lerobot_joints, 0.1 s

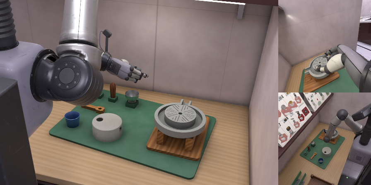R joints 140 -10 20 121 108 79 57, 425 -212 272, 66 -60 -45, -68 -74 -2, 19, tips 12 17 105, 13 62 105, 5 37 62, -8 34 56. Torso joints 845. Base. Camera -488 -460 764, 82 23 -52, 28 -96 2
{"j1.pos": 139.9, "j2.pos": -10.1, "j3.pos": 20.2, "j4.pos": 120.5, "j5.pos": 108.3, "j6.pos": 78.7, "j7.pos": 56.9, "grip.pos": 24, "thumb_x.pos": 12.4, "thumb_y.pos": 17.1, "thumb_z.pos": 104.5, "index_x.pos": 12.7, "index_y.pos": 61.8, "index_z.pos": 105.2, "middle_x.pos": 5.2, "middle_y.pos": 36.6, "middle_z.pos": 62.4, "ring_x.pos": -8.3, "ring_y.pos": 33.8, "ring_z.pos": 55.6, "t1.pos": 844.6, "forward.pos": 0.0, "left.pos": 0.0, "turn_left.pos": 0.0}

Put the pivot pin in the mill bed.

{"j1.pos": 135.2, "j2.pos": -8.8, "j3.pos": 24.2, "j4.pos": 116.3, "j5.pos": 101.6, "j6.pos": 77.4, "j7.pos": 51.1, "grip.pos": 24, "thumb_x.pos": 12.3, "thumb_y.pos": 17.1, "thumb_z.pos": 104.5, "index_x.pos": 12.4, "index_y.pos": 61.2, "index_z.pos": 105.2, "middle_x.pos": 4.9, "middle_y.pos": 36.7, "middle_z.pos": 62.7, "ring_x.pos": -8.5, "ring_y.pos": 33.9, "ring_z.pos": 56.0, "t1.pos": 844.3, "forward.pos": -0.1, "left.pos": 0.0, "turn_left.pos": 0.0}
